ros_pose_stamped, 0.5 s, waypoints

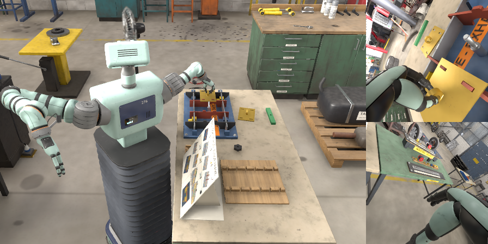R 256 -429 356, 0 0 -100, 100 0 0, 81, tips 13 -10 103, 18 89 104, 3 90 105. L -205 665 96, -24 10 -97, -65 -75 9, 8, tips 14 -29 105, 19 -51 104, 2 -49 102. Base. Camera 1233 -571 1151, -67 48 -57, 58 81 0
right_pose: {position: {x: 0.2558, y: -0.4292, z: 0.3555}, orientation: {x: -0.707, y: -0.707, z: 0.000, w: 0.000}}
right_gripper: {position: 0.0806}
right_thumb: {thumb_x: 0.0127, thumb_y: -0.0104, thumb_z: 0.1033}
right_index: {index_x: 0.0178, index_y: 0.0891, index_z: 0.1043}
right_middle: {middle_x: 0.0034, middle_y: 0.0897, middle_z: 0.1053}
left_pose: {position: {x: -0.2053, y: 0.6652, z: 0.0961}, orientation: {x: -0.927, y: 0.352, z: 0.130, w: 0.003}}
left_gripper: {position: 0.0081}
left_thumb: {thumb_x: 0.0144, thumb_y: -0.0295, thumb_z: 0.1046}
left_index: {index_x: 0.0189, index_y: -0.0510, index_z: 0.1036}
left_middle: {middle_x: 0.0025, middle_y: -0.0494, middle_z: 0.1021}
base: {forward: 0.0000, left: 0.0000, turn_left: 0.000}

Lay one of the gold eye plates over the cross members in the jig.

right_pose: {position: {x: 0.2559, y: -0.4291, z: 0.3556}, orientation: {x: -0.707, y: -0.707, z: 0.000, w: 0.000}}
right_thumb: {thumb_x: 0.0127, thumb_y: -0.0102, thumb_z: 0.1033}
right_index: {index_x: 0.0178, index_y: 0.0890, index_z: 0.1043}
right_middle: {middle_x: 0.0034, middle_y: 0.0896, middle_z: 0.1053}
left_pose: {position: {x: -0.2035, y: 0.6660, z: 0.1170}, orientation: {x: -0.927, y: 0.352, z: 0.129, w: 0.003}}
left_gripper: {position: 0.0306}
left_thumb: {thumb_x: 0.0133, thumb_y: -0.0158, thumb_z: 0.1046}
left_index: {index_x: 0.0189, index_y: -0.0639, index_z: 0.1046}
left_middle: {middle_x: 0.0025, middle_y: -0.0623, middle_z: 0.1041}
base: {forward: 0.0001, left: -0.0001, turn_left: 0.000}
